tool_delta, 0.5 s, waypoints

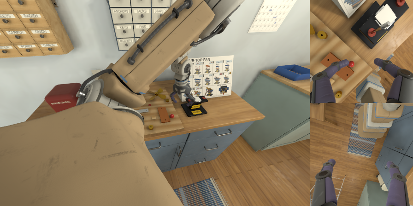R 328 265 -132, 0 100 0, -42 0 91, 126, tips 0 -74 146, 0 74 147. L 158 414 452, 19 98 6, 85 -13 -51, 59, tips 0 38 137, 0 -38 138. Base. Head 65 42. Camera 520, 0 67 74, 100 0 0

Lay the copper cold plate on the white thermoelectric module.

R501498500500500500500i500500500 L436433499529519431499t500499500i500500500 B500500500
